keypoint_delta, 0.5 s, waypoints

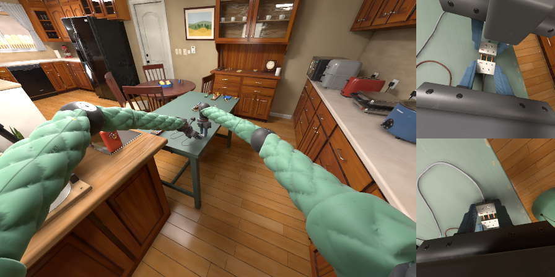R -34 608 904, -4 100 -4, 69 0 -73, 35. L -71 607 868, 49 75 44, 67 0 -74, 35. Camera 1424, 0 58 81, 100 0 0

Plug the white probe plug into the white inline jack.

R499500499522500472474500523 L509501508478499527525499476
